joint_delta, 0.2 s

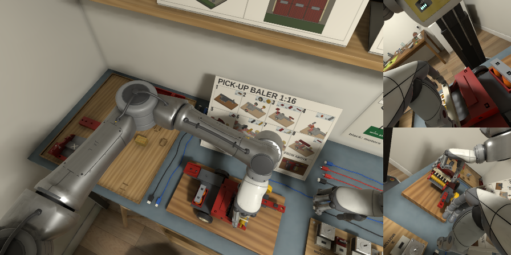R joints 58 57 -42 92 112 -86 -60, 633 -251 148, 0 1 -100, -23 97 1, 40, tips 14 23 134, 25 79 135, 6 79 135, -11 79 131. L joints 85 31 -76 97 126 -80 -85, 497 -34 121, 1 -2 -100, 95 31 1, 64, tips 10 4 134, 17 -105 136, 7 -48 68, -12 -47 60. Torso joints 734. Base. Camera 274 -42 852, 42 35 -84, 61 -79 -2

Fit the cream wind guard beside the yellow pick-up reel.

R500500500500500500500501t500500499i500500499m500501500r500500500 L492498497500492505498485t501486502i500513502m500500500r500501500 B500500500
